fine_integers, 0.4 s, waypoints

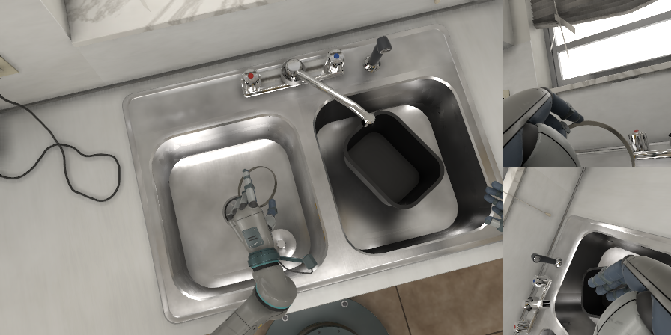R 411 -291 254, 66 73 -18, 48 -60 -64, 93, tips 15 -10 122, 21 103 119, 4 105 123, -13 105 119, -28 101 98. L 590 104 121, 74 -33 -59, -67 -34 -66, 54, tips 17 3 122, 15 -100 120, 7 -32 73, -8 -29 66, -17 -31 58. Camera 432 169 1133, 20 -6 -98, -31 -95 0
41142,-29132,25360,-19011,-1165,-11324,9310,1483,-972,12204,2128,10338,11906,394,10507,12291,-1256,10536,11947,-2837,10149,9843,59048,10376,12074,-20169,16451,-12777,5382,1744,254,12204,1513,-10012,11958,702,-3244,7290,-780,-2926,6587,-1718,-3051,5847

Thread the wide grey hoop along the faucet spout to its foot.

41133,-29131,25366,-19006,-1178,-11326,9310,1481,-970,12205,2128,10337,11907,393,10506,12291,-1256,10535,11947,-2838,10148,9843,58638,460,12516,-18137,18680,-12493,3889,1728,-671,12333,1506,-9431,12158,698,-3250,7350,-804,-2951,6451,-1620,-3052,5963
